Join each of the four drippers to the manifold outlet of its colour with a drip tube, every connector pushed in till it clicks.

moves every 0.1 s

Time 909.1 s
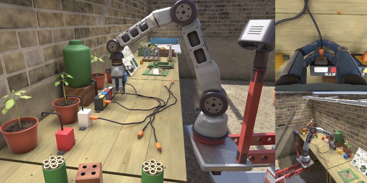C519 R472593514505600499485499401000t519494647i518510648m482512646r482488646e550493484

R493500501
R492500501i500455467
R492500501
R494500501
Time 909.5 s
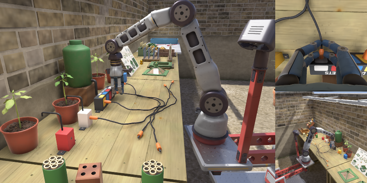C519 R471593514505600499485499401000t519494647i518510648m482512646r482488646e548494484

hold
hold
R498500500
R501500500
R501500500
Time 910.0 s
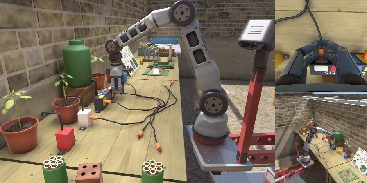C519 R471593514505600499485500401000t519494647i518510648m482512646r482488646e549494484

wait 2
Rt499526483i500460472m500464477r500535478
R500500500t499508493i500481487m500483490r500516490
Rt499485499i500508497m500507499r500492499
R499500500t500478501i500519499m500516501r500483501
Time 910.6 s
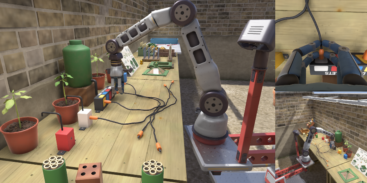C519 R471594514504600499485499401006t518488645i518510645m482515645r482486645e549494484

Rt500475501i500523500m500519501r500481501
R501498499t500486501i500517501m500514501
R506489496501500501500t500496500i500506500m500506500r500494500
R511480491501499503500m500501500r500500501
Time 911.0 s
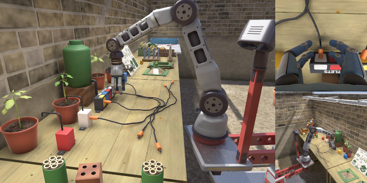C519 R472590513503600500485500401044t518470647i518530646m482530646r482469646e550493483

R515478481502497508500t500502500m500499500
R516482474504494513500t500501500r500501500
R516485471505490515500
R515490471505488515500
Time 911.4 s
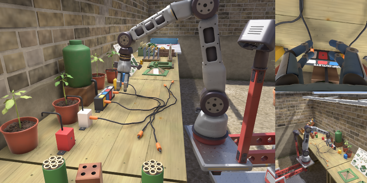C519 R478583502485599505496504400043t518471647i518529646m482530646r482471646e568487475

R514492471504486514500
R514493469504485513500
R515494464504483509500
R516494459503482505500
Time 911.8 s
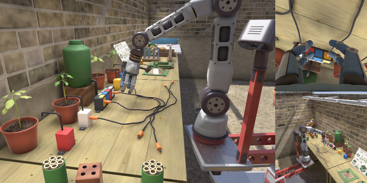C519 R483581488468595506517512402042t518471647i518529646m482530646r482471646e587485470

R517494457502480501500
R517495456502480500500
R516497455502480499500
R515497455502480499500
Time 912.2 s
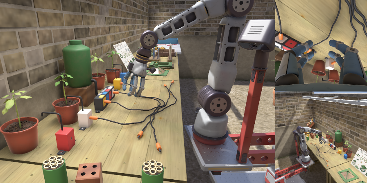C519 R490579469467595500544516411042t518471647i518529646m482530646r482471646e597486470

R516498455502479499500
R516499455502479500500
R515500455501479500500
R515500456500480500500
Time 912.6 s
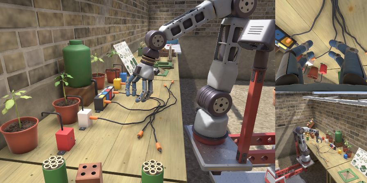C519 R496578450468595494568518429042t518471647i518529646m482530646r482471646e602486473

R515501456500480499500
R515502456499480499500
R515504455500480500500
R514506456501481501500
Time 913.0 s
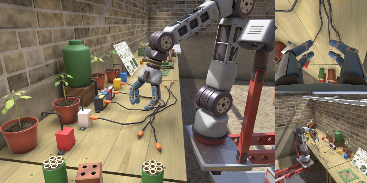C519 R502580431471595486585519452042t518471647i518529646m482530646r482471646e601486475

R511510463501486501500
R508512474500493501500
R505509487
hold
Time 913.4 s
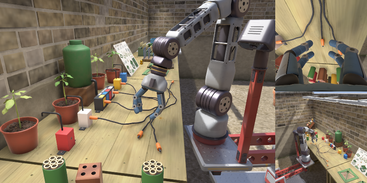C519 R505583422471595484589520460042t518471647i518529646m482530646r482471646e597486475

hold
hold
hold
R498504499501499498500t500504500i500497500m500497500r500503500
R495509498503499496500t500505500i500494500m500493500r500507500
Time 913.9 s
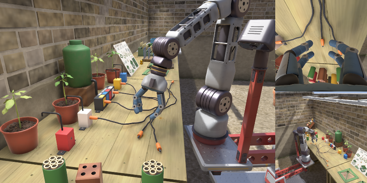C519 R505584422472595484590520460041t518471647i518529646m482529646r482471646e596486475

R494512497505499493500t500505500i500491500m500490500r500510500
R494512496506498491500t500505500i500496500m500495500r500504500
R494515496508498489500t500505500i500496500m500495500r500505500
R493516496509498488500t500503499i500496499m500496499r500504499
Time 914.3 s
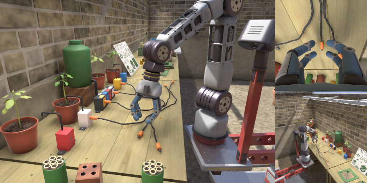C519 R503589421485599492593511464028t518478647i518522646m482521646r482478646e585485468

R494516497508498489500t500511496i500483494m500483494r500518494
R495514498507499490500t500501500i500499500m500499500r500501500
R496516498505499493500t500504499i500495499m500494499r500505499
R497518498503499496500t500496502i500507503m500508503r500492503
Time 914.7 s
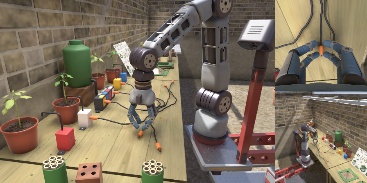C519 R501596420499600502594501466016t518483645i518515645m482514645r482486645e572487460

R499516499i500504502
R500513500
R500507500
hold
